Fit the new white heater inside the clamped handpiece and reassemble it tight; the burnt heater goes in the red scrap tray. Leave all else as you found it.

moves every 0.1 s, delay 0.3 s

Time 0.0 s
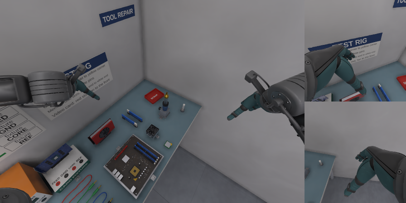C549 R576588319476596517579509561096t515488623i521606624m504606625r487607622e594575215 L430588345527587541577505437096t515512623i521394624m504394625r487393622e361530262

hold
B505500494
B518500480
B534500463
B546501451
B550504446
B545505450
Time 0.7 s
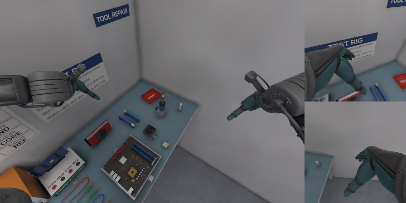C549 R576588319476596517579509561096t515488623i521606624m504606625r487607622e595575215 L430588345527587541577505437096t515512623i521394624m504394625r487393622e361530263

B534504462
B517503481
hold
hold
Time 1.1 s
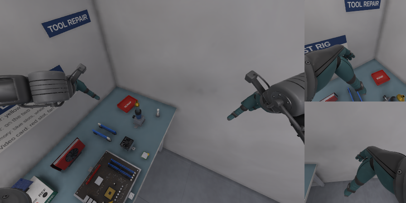C549 R576588319476596517579508561096t515488623i521606624m504606625r487607622e593576214 L430588346527587541577505437096t515512623i521394624m504394625r487393622e359531259

hold
hold
hold
hold
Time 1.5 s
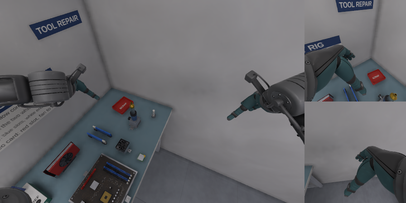C549 R576588319476596517579509561096t515488623i521606624m504606625r487607622e595575215 L430588345527587541577505437096t515512623i521394624m504394625r487393622e361530263

hold
hold
hold
hold
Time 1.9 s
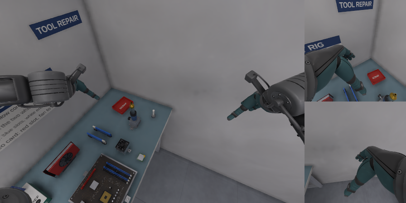C549 R576588319476596517579509561096t515488623i521606624m504606625r487607622e594575215 L430588345527587541577505437096t515512623i521394624m504394625r487393622e361530262

Lm500503500
Li498500500m500520498r500513502
Li496500500m500547483r501546492
Li495500500m502556459r502561468
Lm502540454r502550450
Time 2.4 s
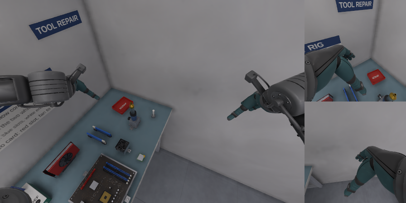C549 R576588319476596517579509561096t515488623i521606624m504606625r487607622e594575215 L430588345527587541577505437096t515512623i521394624m504394625r487393622e361530262

Li498500500m502516467r502523457
Lr501505478
Lm500500496r500501492
Lr500500495
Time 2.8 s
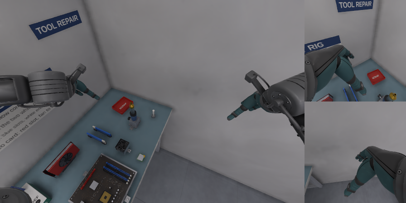C549 R576588319476596517579509561096t515488623i521606624m504606625r487607622e594575215 L430588345527587541577505437072t515512623i516396624m506455582r490459583e361530262

L501501500m500500499r500499496
L503503499499500498500
L507506499497500494500e500501502
L512509498495500491500e500501503
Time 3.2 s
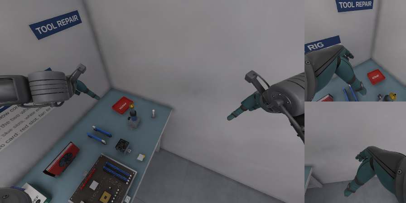C549 R576588319476596517579509561096t515488623i521606624m504606625r487607622e594575215 L430588345527587541577505437072t515512623i516395624m506456575r490461569e361530262

L517513497493500488500e500503506
L522515495492500484500e500505507
L527516494490499480500e499505508
L531516492488498477500e500506510
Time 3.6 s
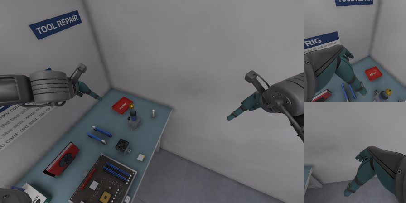C549 R576588319476596517579509561096t515488623i521606624m504606625r487607622e594575215 L433590345534586537578497437072t515512623i516395624m506456574r490460566e361531264

L535516491486497474500e500507511
L538513490484495471500e500508512
L541509491482493468500e500509513
L542504492480490466500e501510514
